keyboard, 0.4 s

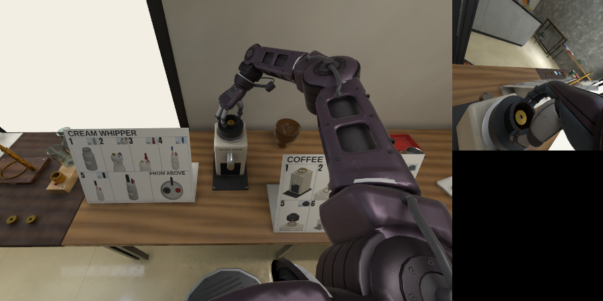R 16 430 480, 0 100 0, -84 0 -54, 51, tips 14 7 105, 21 71 105, 5 71 105, -9 36 47, -18 35 42. Base. Head -22 51. Camera 702, 0 78 63, 100 0 0

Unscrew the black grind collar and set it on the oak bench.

> f1 e21 z22 thumb 0 -22 -1 index 0 19 0 middle 0 18 0 ring 0 0 1 little 0 0 2
